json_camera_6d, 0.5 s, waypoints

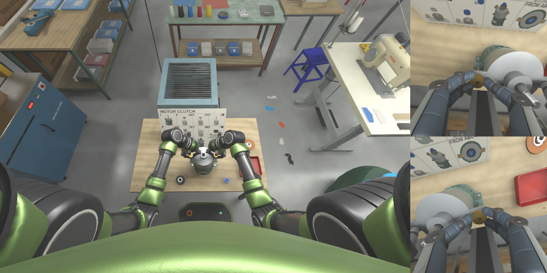R 62 104 937, 1 45 89, 99 10 -7, 17, tips 0 -19 146, 12 15 147, -12 17 146. L -79 104 937, -1 46 89, 100 1 1, 13, tips 0 16 145, 12 -14 146, -12 -15 146. Base. Head 0 63. Camera 1824, 0 -45 -89
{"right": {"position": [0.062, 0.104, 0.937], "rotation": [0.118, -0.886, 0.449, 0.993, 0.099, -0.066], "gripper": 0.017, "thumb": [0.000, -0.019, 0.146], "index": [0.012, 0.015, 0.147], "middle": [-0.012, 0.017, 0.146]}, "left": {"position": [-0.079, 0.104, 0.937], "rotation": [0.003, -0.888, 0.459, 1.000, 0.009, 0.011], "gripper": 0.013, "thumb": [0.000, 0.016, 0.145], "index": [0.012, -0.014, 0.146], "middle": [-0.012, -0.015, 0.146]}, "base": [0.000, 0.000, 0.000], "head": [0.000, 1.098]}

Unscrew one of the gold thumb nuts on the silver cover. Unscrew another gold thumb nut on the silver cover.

{"right": {"position": [0.062, 0.104, 0.936], "rotation": [-0.684, -0.649, 0.334, 0.729, -0.610, 0.310], "gripper": 0.001, "thumb": [0.000, -0.015, 0.144], "index": [0.012, 0.013, 0.146], "middle": [-0.012, 0.014, 0.145]}, "left": {"position": [-0.080, 0.102, 0.936], "rotation": [-0.763, -0.578, 0.291, 0.647, -0.681, 0.343], "gripper": 0.000, "thumb": [0.000, 0.014, 0.144], "index": [0.012, -0.012, 0.146], "middle": [-0.012, -0.013, 0.145]}, "base": [0.000, 0.000, 0.000], "head": [0.000, 1.098]}
